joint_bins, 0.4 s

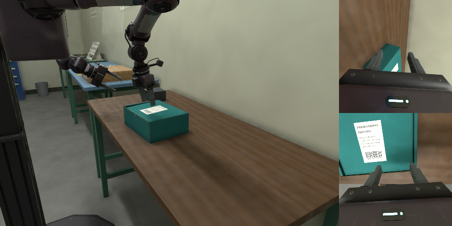R joints 93 26 -113 112 -67 -16 -10, 421 -71 169, 19 1 -98, 7 -100 1, 67. L joints -22 90 -50 133 42 -19 -36, 384 263 186, 83 -23 -50, 48 -14 86, 60. Torso joints 845. Base. Camera 32 -950 446, 46 82 -33, 87 -49 0

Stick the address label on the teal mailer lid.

115 96 133 86 127 147 122 142 128 128 128 128 128 128 128 140 128 128 128 128
